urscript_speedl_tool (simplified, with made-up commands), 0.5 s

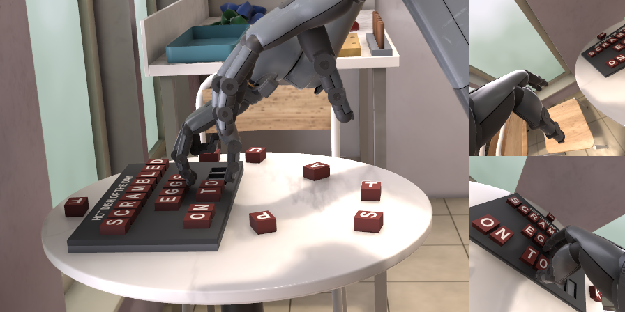R -60 371 1175, -1 100 1, -100 -1 8, 44, tips 17 17 124, 26 77 125, 6 77 125, -13 40 66. L 41 184 773, 0 100 0, 100 0 0, 96, tips 17 13 122, 29 -106 123, 6 -107 125, -18 -107 121. Base. Camera 419, -2 28 96, 100 6 0

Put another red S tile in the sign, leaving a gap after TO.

right: speedl(in_tool([0.081, -0.145, -0.018, 0.00, 0.01, -0.79]), a=5)
right: rq_move(135)
right: set_thumb([0.000, 0.000, 0.000])
right: set_index([0.000, 0.000, 0.000])
right: set_middle([0.000, 0.000, 0.000])
right: set_ring([0.000, 0.000, 0.000])
left: speedl(in_tool([0.000, 0.000, 0.000, 0.00, 0.00, 0.00]), a=5)
left: rq_move(0)
left: set_thumb([0.000, 0.000, 0.000])
left: set_index([0.000, 0.000, 0.000])
left: set_middle([0.000, 0.000, 0.000])
left: set_ring([0.000, 0.000, 0.000])
set_base([0.000, 0.000, 0.000])
